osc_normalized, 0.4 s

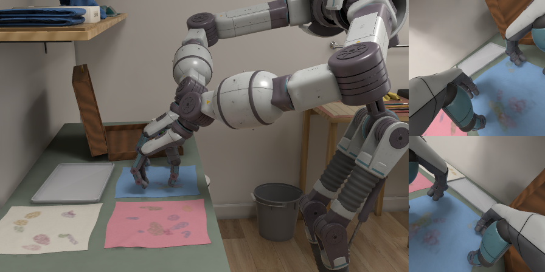R 711 147 36, 0 0 -100, 100 5 0, 56, tips 21 20 153, 29 96 154, 6 96 155. L 715 337 39, 1 0 -100, -99 11 -1, 56, tips 21 -20 153, 30 -96 154, 6 -97 154. Base. Camera 712 1601 553, -10 -95 -29, -99 11 0

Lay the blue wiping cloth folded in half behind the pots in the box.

[0.013, 0.022, -0.071, 0.000, 0.000, 0.000, 0.06, 0.000, 0.000, 0.000, 0.000, 0.000, 0.000, 0.000, 0.000, 0.000, 0.008, -0.003, -0.072, 0.000, 0.000, 0.000, 0.06, 0.000, 0.000, 0.000, 0.000, 0.000, 0.000, 0.000, 0.000, 0.000, 0.000, 0.000, 0.000]
